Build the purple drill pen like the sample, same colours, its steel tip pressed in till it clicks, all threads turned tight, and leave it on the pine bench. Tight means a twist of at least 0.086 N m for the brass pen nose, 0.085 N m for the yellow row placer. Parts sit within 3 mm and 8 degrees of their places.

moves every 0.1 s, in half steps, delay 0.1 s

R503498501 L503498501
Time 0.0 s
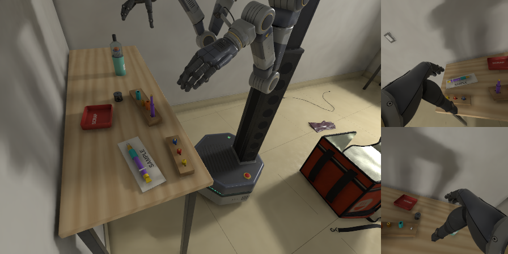C542 R448558482483591462405475482096t515488623i521606624m504606625r487607622l472604602e527581507 L509570380465594500566525571096t515512623i521394624m504394625r487393622l472396602e581590428

hold
Ri501500500r500489501l500498501
Ri502500500m501500500r500458494l502476507
Ri502500500m502500500r502437467l506446496
Rm502500500r503449447l507439468
Rr502476457l505461455
Rl501489465
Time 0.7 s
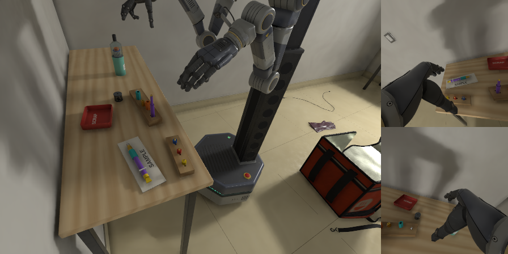C542 R448558482483591462405475482096t515488623i523606624m506606625r490540580l478541587e527581507 L509569380465594500566525571096t515512623i521394624m504394625r487393622l472396602e581590428

Rl500501484
Rt500501500i501498501m500499500r500501495
R502506495497500499500t500509501i500488501m500491500l501500497
R501518487497502497500t500511501i500486501m500488500
R501530478493504494500t500515501i500488500m500488500
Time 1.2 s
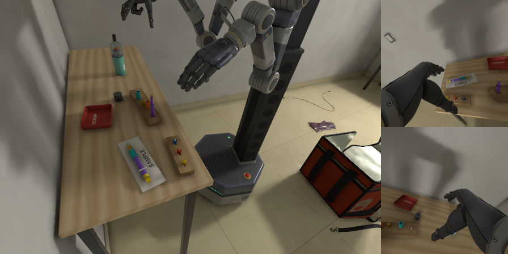C542 R448559481484591461405475483091t515493624i523597626m506601625r490540567l479539561e528581507 L509569380465594500566525571096t515512623i521394624m504394625r487393622l472396602e581590428

R504542468491504493500t500512500i500490499m500488500l500500499
R503550462490504491500t500513500i500489500m500488500
R502554460489504490500t500514500i500488500m500488500
R504556459487506490500t500513500i500488500m500488500
R504558459487506490500i500495500m500490500
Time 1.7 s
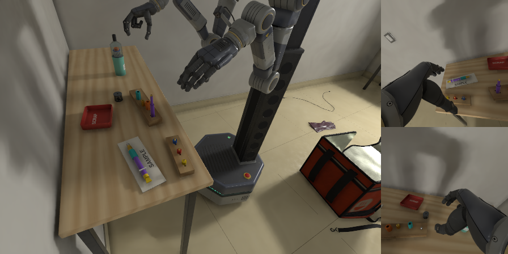C542 R448572471489588453402482488051t515514624i523579625m506582625r490540566l479539560e537585509 L509569380465594500566525571096t515512623i521394624m504394625r487393622l472396602e581590428

R502560460487504490500t500502500i500496500m500495500
R502560460487504490500t500498500i501500500m501500500
R503560462487506490500t501511498i500492499m500494498r500500498l500500499
R503558462490506491500t500502500i500499500m500498500r500500499l501500500
R504560463490504491500t501513498i499493499m500493499r500500499l500500499
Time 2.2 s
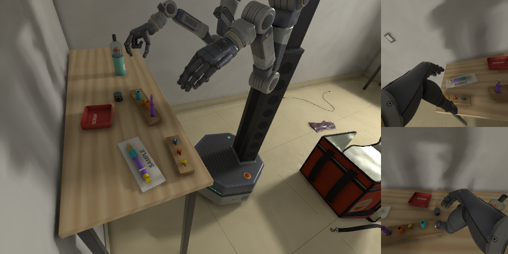C542 R449587460495583444401490494039t515520624i524573625m506574625r490540566l479539559e542587512 L509569380465594500566525571096t515512623i521394624m504394625r487393622l472396602e581590428

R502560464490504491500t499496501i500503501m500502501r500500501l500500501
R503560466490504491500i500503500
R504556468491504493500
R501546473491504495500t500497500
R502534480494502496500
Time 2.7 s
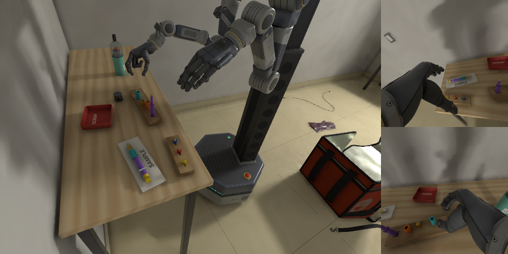C542 R449605449499577436400498499037t515521625i524573625m506573625r490540566l478539560e545588513 L509570380465594500566525571096t515512623i521394624m504394625r487393622l472396602e581590428

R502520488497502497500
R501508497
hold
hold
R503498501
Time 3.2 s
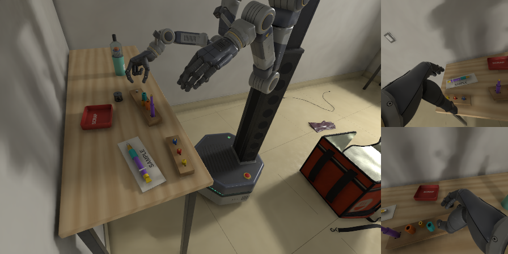C542 R449609447500576435400500500038t515520624i524574625m506573625r490540566l478539560e546588513 L509569380465594500566525571096t515512623i521394624m504394625r487393622l472396602e581590428

hold
R506502498
R518510492
R532518484
R535526476
R532532473
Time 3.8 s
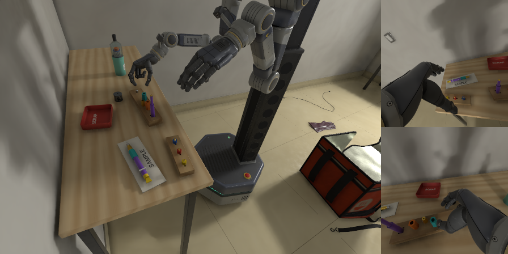C542 R454612444500576435400500500038t515520624i524574625m506573625r490540566l478539560e548588514 L509570380465594500566524571096t515512623i521394624m504394625r487393622l472396602e581590428

R519536474
R508534477 L501500502
R501526482
R502518488
R502510495
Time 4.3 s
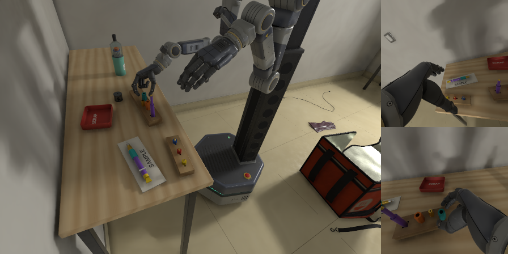C542 R457621437500576435400500500038t515520624i524574625m506573625r490540566l478539560e549588515 L509570380465594500566524571096t515512623i521394624m504394625r487393622l472396602e581589428

hold
hold
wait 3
R503498503
hold
hold
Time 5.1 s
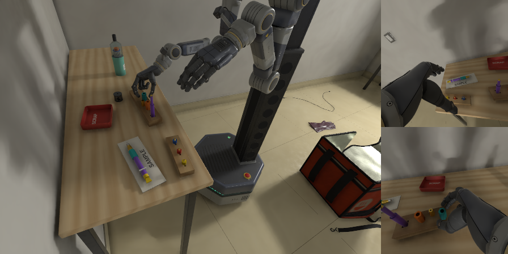C542 R457622437500576435400500500038t515520624i524574625m506573625r490540566l478539560e549588515 L509570380465594500566524571096t515512623i521394624m504394625r487393622l472396602e581589428

hold
Rt500505500i500496500m500495500
hold
Rt500505500i500496500m500495500
Rt500504500i500496500m500495500
Rt500504500i500496500m500495500
Rt500504500i500496500m500495500
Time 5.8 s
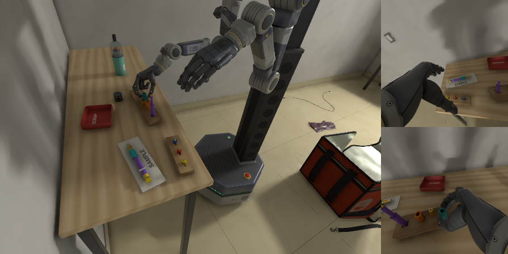C542 R457622437500576435400500500025t515526624i524568625m506566625r490540566l478539560e549588515 L509570380465594500566525571096t515512623i521394624m504394625r487393622l472396602e581589428

Rt500504500i500496500m500495500
Rt500504500i500496500m500495500
Rt500501500i500496500m500497500
Rt500499500i500496500m500500499
Rt500501500i500500501m500499500
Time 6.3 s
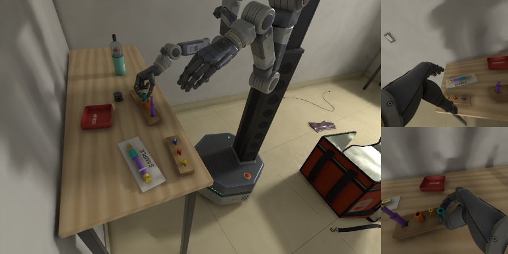C542 R457621437500576435400500500016t515531624i524563625m506560626r490540566l478539560e549588515 L509570380465594500566525571096t515512623i521394624m504394625r487393622l472396602e581589428

Rt500507498i500499499m500497499r500501499l501500499
Rt501513497i499496498m500494498r500500497l501500497
Rt501515496i499494498m500493497
R501492502500498500500t501513496i499494498r500500497l501500497
R501470502500496500500i499493498m499491496r500500497l501500497
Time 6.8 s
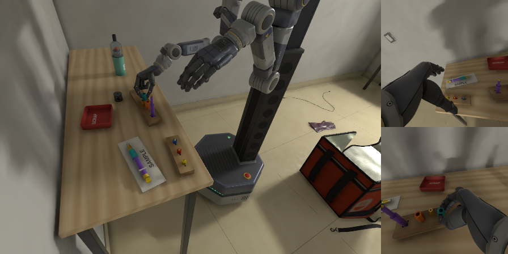C542 R457621437500576435400500500013t515533624i524562625m506560625r490540564l479539558e549588515 L509570380465594500566525571096t515512623i521394624m504394625r487393622l472396602e581589428

R500446500498494501500r500500497
R500424500500490500500r500500497l500500498
R502410499500486500500r500500497l500500498
R509406485500482500500
R516418467500478500500r500501498l500501498e473486462
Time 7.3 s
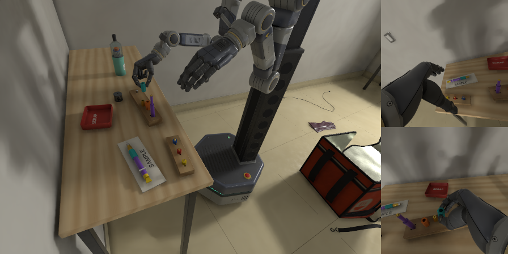C542 R457603437506576435400500491013t515533624i524562625m506559625r490540559l479539554e545587511 L509570380465594500566525571096t515512623i521394624m504394625r487393622l472396602e581589428

R527446441500474500500
R535472424500472500500
R540488417500472500500i499494498r500501499l500501499
R536496421498474501500
R528498440498480501500
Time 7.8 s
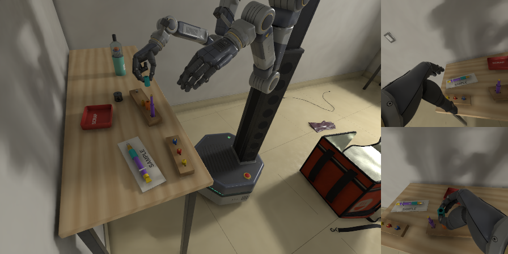C542 R466593418522576439406500467013t515533624i523562625m506559625r490541557l478541552e538583501 L509570380465594500566524571096t515512623i521394624m504394625r487393622l472396602e581589428

R520498461500486500500r499501499l500501499
R511498480
R506498493500498500500
R504500500r500502499
hold
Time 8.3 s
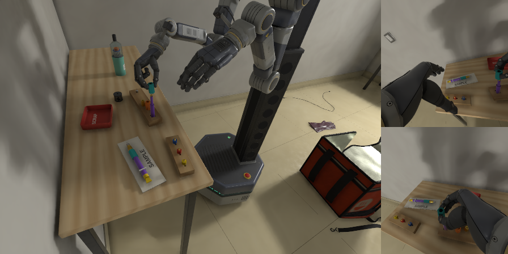C542 R470593410527576441409500458013t515533624i523562625m506559625r490542556l478542551e537581499 L509570380465594500566524571096t515512623i521394624m504394625r487393622l472396602e581589428

R501498502498500501500
R501498502
hold
hold
R501504506504500505500
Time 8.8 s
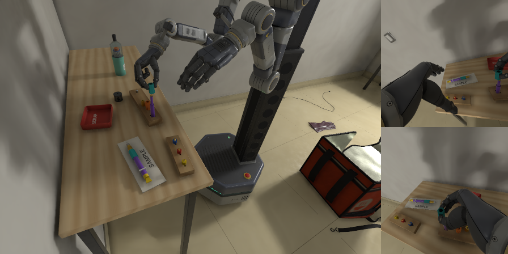C542 R470593410527576440409500458013t515533624i523562625m506559625r490543556l478542550e537582499 L509570380465594500566524571096t515512623i521394624m504394625r487393622l472396602e581589428

R498510510507500510500
R499510507
R502508504
R501510502
R501510502
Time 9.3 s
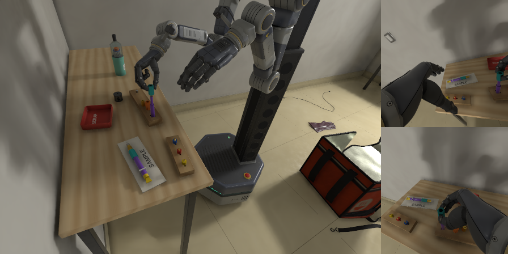C542 R469596411524578443409497458013t515533624i523562625m506559625r490543556l478542550e538582500 L509570380465594500566524571096t515512623i521394624m504394625r487393622l472396602e581589428

R501510502
R501510502
hold
hold
hold
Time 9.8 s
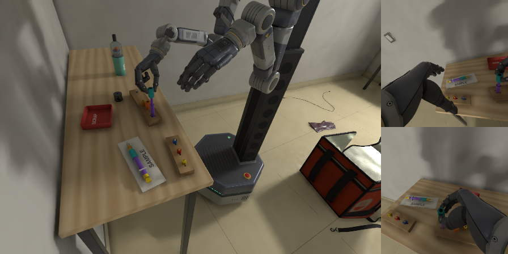C542 R469598411524578443409497458013t515533624i523562625m506559625r490543556l478542550e538582500 L509570380465594500566524571096t515512623i521394624m504394625r487393622l472396602e581589428

R503520503
R503538503
R501540502
R501530502
R503518501t500512496m500490495
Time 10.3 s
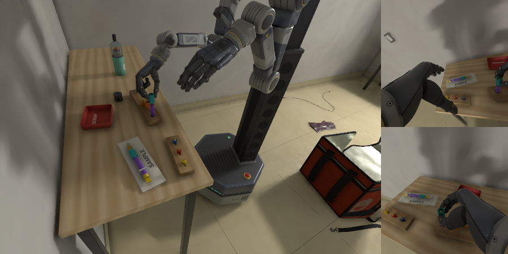C542 R469606411524578443409497458013t515532624i523562625m506559625r490543556l478542550e539583502 L509570380465594500566524571096t515512623i521394624m504394625r487393622l472396602e581589428

hold
hold
hold
R501498502t500506499i500498500m500495498
R501496502t500501500i500501500m499500500
Rt500499500i500502500m500502500
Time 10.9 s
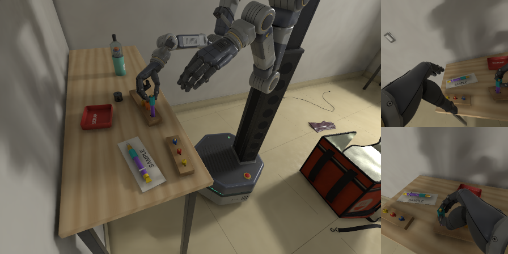C542 R469607411524578443409497458014t515532624i524562625m507559625r490543556l478542550e539583502 L509570380465594500566524571096t515512623i521394624m504394625r487393622l472396602e581589428

R502490504t500497500i500503500m500503500
R499468507503500501500t500496500i500503500m500504500
R494446516508500503500t500494500i500505500m500508500r500499502l500499501
R480450539517498508500m500507500r500496504l501498505
R466468563525496513500r500499505l500499504
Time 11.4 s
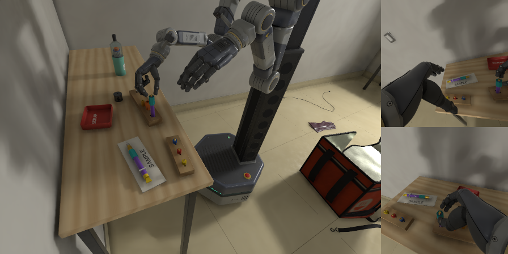C542 R468599414522581446409497458025t515526624i524567625m506566625r490543557l478541551e537582501 L509570380465594500566524571096t515512623i521394624m504394625r487393622l472396602e581589428

R459486577531496515500r500499503l501498504
R458498579533496516500r500501504l501499504
R458506579536496517500l501499504
R457506577536496517500r500501503
R457508577533498516500r500500502l500500502
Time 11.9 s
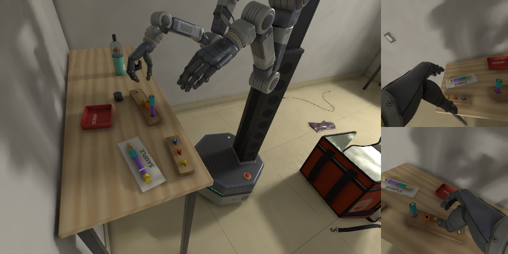C542 R457598433512595471411497454029t515525624i524569625m506569626r490541563l479539558e532581502 L509570380465594500566524571096t515512623i521394624m504394625r487393622l472396602e581589428

R459516577531498517500
R466544563528496514500r500499501
R476572545519498509500r500499501
R490578526511500504500
R498566510503500503500
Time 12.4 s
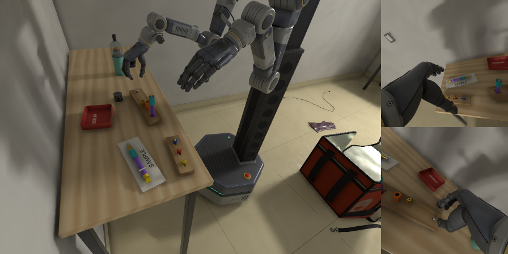C542 R446611453500600498413499451029t515525624i524569625m506569626r490541565l479539560e532583507 L509570380465594500566525571096t515512623i521394624m504394625r487393622l472396602e581589428

R503538501
R502512499
R502500499
hold
hold
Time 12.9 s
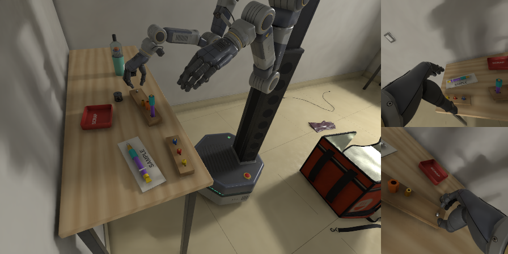C542 R446618453499600499413498451029t515525624i524569625m506569626r490540566l479539560e533583508 L509570380465594500566525571096t515512623i521394624m504394625r487393622l472396602e581589428

R503514501t500501500m500498499
R503528501t501506499i500498500m500496499r500500499l500500499
R503530501t500501500i500499500m500499500r500500501l501500500
R501524502t501506499i500497499m500497499r500500499l500500499
R501518502t500499500i500499500m500500501r500500501l500500501
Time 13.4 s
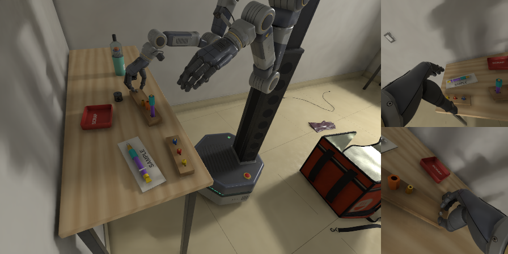C542 R446623453499600499413499451024t515528624i524568625m506567625r490540566l479539559e534584509 L509570380465594500566524571096t515512623i521394624m504394625r487393622l472396602e581589428

R503512501t500505499i500498499m500497499r500500499l500500499
R503506501t500499500i500501500m500501500r500500501l501500500
Rt500505499i500498500m500498499r500500499l501500499
Rt501509498i499496500m500496499r500500497l501500497
Rt501511497i499495499m500495498
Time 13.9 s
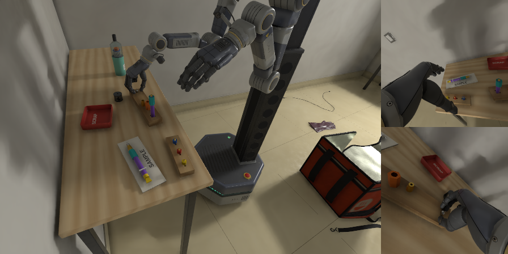C542 R446625453499600499413498451016t515533623i523565625m506564624r490540564l479539558e534584509 L509570380465594500566525571096t515512623i521394624m504394625r487393622l472396602e581589428

Rt501509498i499496499m500496499r500500497
Rt499490503i501504501m500505502r500500502l500500503
Rt499486504i501506502
Rt499487503i502507502m500505502r500500503
Rt499499502i501498501m500496501r500500502
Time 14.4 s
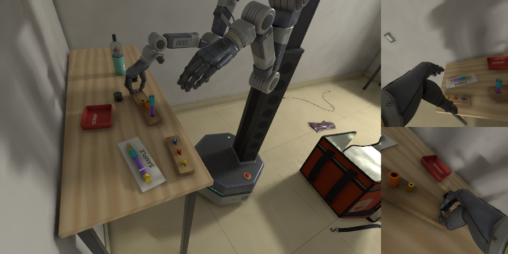C542 R446625453499600499413498451020t515531624i524566625m506566625r490540565l479539559e534584509 L509570380465594500566525571096t515512623i521394624m504394625r487393622l472396602e581589428

Rt500504501i500494500m500495500
Rt500505500i499493499m500494499
Rt500507499i499492499m500494499
Rt500508499m500495500
Ri500495500m500495500
